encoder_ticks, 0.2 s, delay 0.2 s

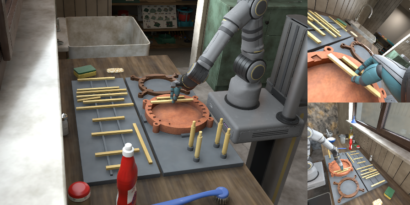R joints -11 5 7 138 -53 57 150, 358 -37 61, 16 -7 -98, -2 -100 7, 1, tips 13 29 105, 13 51 106, 5 35 55. Torso joints 538. Base. Camera 793 1138 779, -25 -82 -51, -97 25 6
1926,2107,2127,3623,1445,2698,3753,1,13,29,105,13,51,106,5,35,55,538,0,0,2048

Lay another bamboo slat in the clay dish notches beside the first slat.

1926,2107,2127,3623,1445,2699,3753,7,13,26,105,13,54,106,5,35,56,538,0,0,2048
